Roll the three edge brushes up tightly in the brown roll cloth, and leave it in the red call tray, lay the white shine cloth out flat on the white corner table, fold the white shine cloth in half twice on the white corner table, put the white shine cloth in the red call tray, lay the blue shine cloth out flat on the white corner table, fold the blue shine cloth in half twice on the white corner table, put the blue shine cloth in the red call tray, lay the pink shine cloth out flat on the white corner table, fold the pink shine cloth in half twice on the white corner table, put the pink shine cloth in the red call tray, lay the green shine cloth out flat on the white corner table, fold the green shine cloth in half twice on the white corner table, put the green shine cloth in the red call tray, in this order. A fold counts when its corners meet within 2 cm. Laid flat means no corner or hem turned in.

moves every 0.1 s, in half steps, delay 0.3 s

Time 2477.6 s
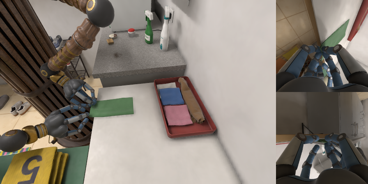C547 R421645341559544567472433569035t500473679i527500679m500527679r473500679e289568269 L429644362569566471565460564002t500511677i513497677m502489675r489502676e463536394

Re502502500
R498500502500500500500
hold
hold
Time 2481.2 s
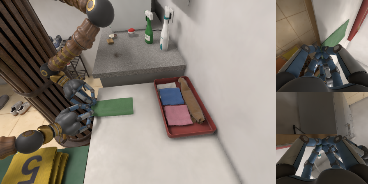C547 R429644345544549576467431564005t500487674i510498672m498511672r488502673e314561255 L429644361569566471565460564002t500511677i513497677m501489675r489502676e462536394

R500496496r518498489
Rm501484490
Rt500510494
hold
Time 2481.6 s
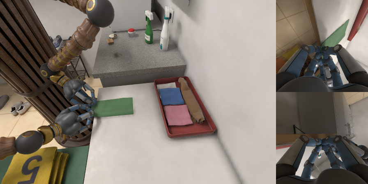C547 R429644344544548576467431564005t500487674i510498672m499512673r488502673e314561255 L429644361569566471565460564002t500511677i513497677m501489676r489501676e462536394

hold
Ri485502491
R498500498
Rt500511494m501483489
Rr518498488
Rr519497488
Ri485501490m501482489r519497488
Rt500511493
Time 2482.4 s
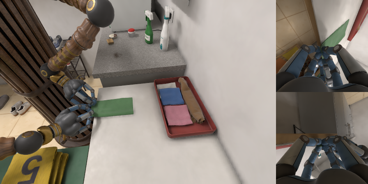C547 R429644344544548576467431564004t500488675i509499673m499512674r488503674e314561255 L429644361569566471565460564002t500511677i513497677m501489676r489502676e462536394

hold
Ri484501489m501482488r520497487
hold
hold
Rt500512493
hold
hold
hold
Rm501481488
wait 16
R500498500e485522513
Re472538524
Re466546531
Re467548535
Re471546534
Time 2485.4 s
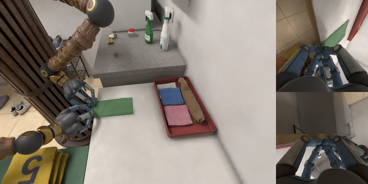C547 R429644344544548576467430564004t500488675i509498673m499511674r488503674e311565257 L429644361569566471565460564002t500511677i513497677m501489676r489502676e462536394

Re482530524
hold
hold
hold
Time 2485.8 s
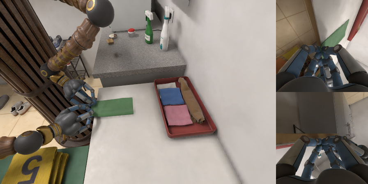C547 R429644344544548576467430564004t500488675i509498673m499511674r488503674e305573264 L429644361569566471565460564002t500511677i513497677m501489676r489502676e462536394

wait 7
R500496500500506506500 L500496504498500502500
R502494502501514512500 L502492504496498502500
R502492502501516514500 L504490506496498502500
R502492502501516514500 L504490506496498502500
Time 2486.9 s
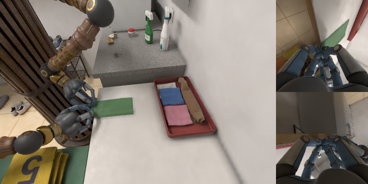C547 R430644344544549575468430564004t500488675i509498673m499511674r488503674e305572263 L429644361569566471566460564002t500511677i513497677m501489676r489502676e463536394

R504490502501516514500 L504490504496498504500
R504490502501516514500 L502490504496498504500
R504492502503516514500 L502488506496498502500
R504492502503516514500 L504490506496498502500
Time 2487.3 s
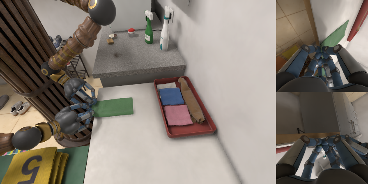C547 R430642344547552571483427566004t500488675i509498673m500511674r488503674e308565258 L430642362568567470565463566002t500511677i513497677m501489675r489502676e465534396

R502492502501516512500 L504490504496498502500
R502492502501516512500 L502490504496498502500
R504490502501518514500 L502490506496498504500
R504488502501518514500i483502489e525470486 L502490506494498504500
